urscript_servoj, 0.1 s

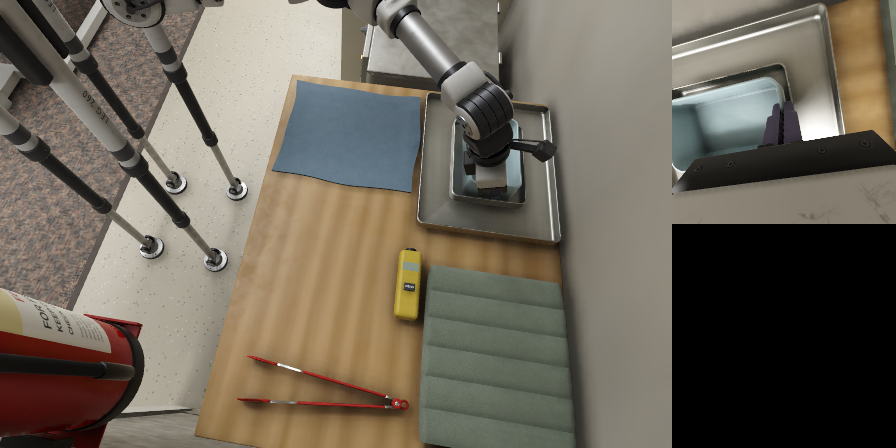R joints -15 95 98 65 102 69 -54, 951 -187 57, 42 0 -91, 1 -100 0, 3. Torso joints 603. Camera 699 -609 717, -6 41 -91, 99 16 0
servoj([-0.2618, 1.6511, 1.7096, 1.1268, 1.7843, 1.2119, -0.9407])
rq_move(247)
set_torso([0.603])

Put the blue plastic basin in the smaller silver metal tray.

servoj([-0.2544, 1.6464, 1.7155, 1.1171, 1.7852, 1.2141, -0.9369])
rq_move(189)
